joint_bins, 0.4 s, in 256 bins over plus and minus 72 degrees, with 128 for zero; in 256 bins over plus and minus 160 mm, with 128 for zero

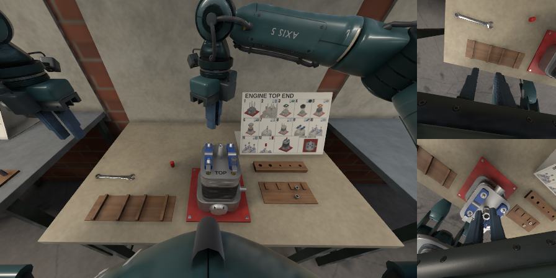R joints 111 16 -87 90 -70 98 -154, 422 -14 316, 0 0 -100, 77 -64 0, 12. L joints 107 70 -80 111 107 -112 -135, 374 332 316, -1 0 -100, 0 -100 0, 29. Torso joints 351. Base. Head 0 41. Camera 113 0 527, 75 0 -66, 0 -100 0

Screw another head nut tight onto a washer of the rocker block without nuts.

122 127 125 131 122 122 126 1 128 128 128 128 128 128 128 67 128 128 128 128 128 128
